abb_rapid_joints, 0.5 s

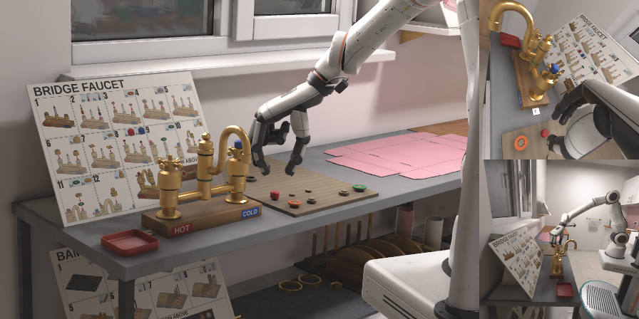R joints -2 17 107 33 54 -106, 602 151 88, 0 0 -100, 45 89 0, 31, tips 21 40 176, 33 93 178, 9 93 177, -14 57 94, -30 55 84. Torso joints 407. Base. Camera -927 921 559, 88 -39 -26, -39 -92 4
MoveAbsJ [-2.4,16.5,107.4,32.6,54.2,-105.8], vmax, fine, tool0;
g_MoveTo 31.4;
Set_thumb [21.4,40.0,176.4];
Set_index [33.3,92.7,177.9];
Set_middle [9.2,92.7,177.3];
Set_ring [-14.2,56.7,93.8];
Set_little [-30.2,55.2,84.5];
Set_torso [406.9];
Set_base [0.0,0.0,0.0];

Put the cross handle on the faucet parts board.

MoveAbsJ [-2.4,15.7,106.5,30.7,55.9,-104.3], vmax, fine, tool0;
g_MoveTo 31.7;
Set_thumb [21.4,39.8,176.4];
Set_index [33.3,92.8,177.9];
Set_middle [9.2,92.7,178.3];
Set_ring [-14.3,57.6,93.0];
Set_little [-29.8,55.1,84.5];
Set_base [-0.2,0.0,0.0];
